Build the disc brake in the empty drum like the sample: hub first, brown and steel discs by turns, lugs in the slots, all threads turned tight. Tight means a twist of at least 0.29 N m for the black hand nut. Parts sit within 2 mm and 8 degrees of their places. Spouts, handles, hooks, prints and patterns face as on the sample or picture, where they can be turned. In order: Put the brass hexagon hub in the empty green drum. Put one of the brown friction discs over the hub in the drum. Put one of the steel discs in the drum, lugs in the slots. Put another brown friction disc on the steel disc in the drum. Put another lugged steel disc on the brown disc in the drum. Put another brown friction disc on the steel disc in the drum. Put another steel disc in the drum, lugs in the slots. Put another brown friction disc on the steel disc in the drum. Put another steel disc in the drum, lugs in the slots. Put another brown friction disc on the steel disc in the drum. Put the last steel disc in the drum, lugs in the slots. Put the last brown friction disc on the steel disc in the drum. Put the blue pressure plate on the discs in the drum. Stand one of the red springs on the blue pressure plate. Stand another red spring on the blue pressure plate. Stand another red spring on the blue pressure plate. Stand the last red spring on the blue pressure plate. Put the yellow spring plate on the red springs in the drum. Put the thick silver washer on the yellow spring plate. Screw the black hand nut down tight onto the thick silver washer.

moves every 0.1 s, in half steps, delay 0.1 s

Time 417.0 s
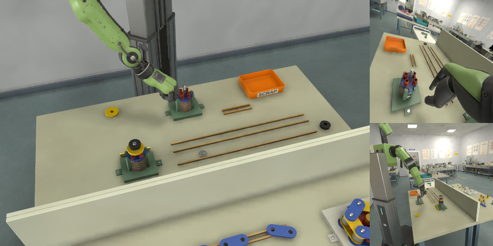C546 R482709479510598517590498457008t515530625i515564625m507542572r490540566e418601493

R405552473511532493500m499501501
R400548486513532493500m499501501
R399544498513532493500
R402536510512530495500m500501501
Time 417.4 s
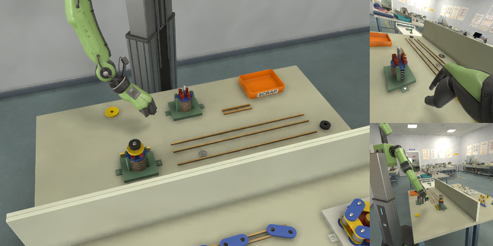C546 R462719475520595522579498438009t515530625i515564625m506543573r490540566e417609502

R413528515512526495500m500501501
R433518517508518495500
R457512514506512497500
R479506508
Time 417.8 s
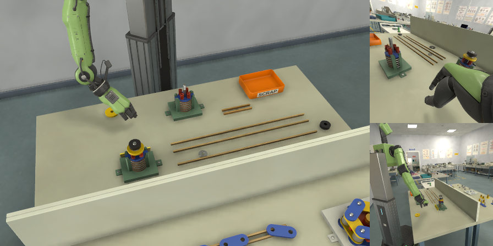C546 R446724478528593525568500426009t515530625i515564625m506543574r490540566e418615509

hold
R498500500500500500500
hold
hold
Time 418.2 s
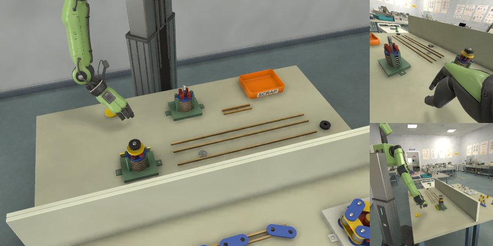C546 R444725478528592526566500425009t515530625i515564625m506543574r490540566e418616510

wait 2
B500500495
B500500482
B500500463
B500500446
